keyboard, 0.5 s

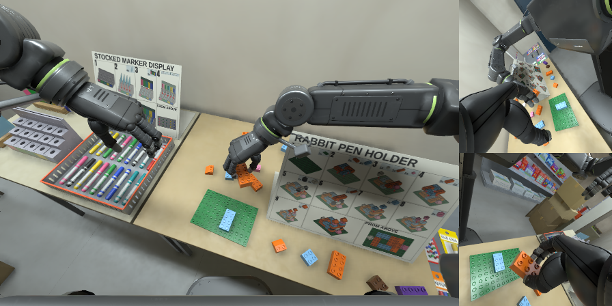R 33 397 254, 1 100 0, -97 1 -25, 26, tips 13 20 104, 20 59 105, 6 59 105, -9 36 47, -18 35 43. L -171 256 211, 0 100 0, -100 0 8, 51, tips 12 -7 104, 20 -71 105, 5 -71 105, -8 -34 56, -18 -33 50. Base. Head 0 52. Camera 612, 0 79 62, 100 0 0

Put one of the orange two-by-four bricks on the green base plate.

R> a62 f86 s31 q33 x15 L> a1
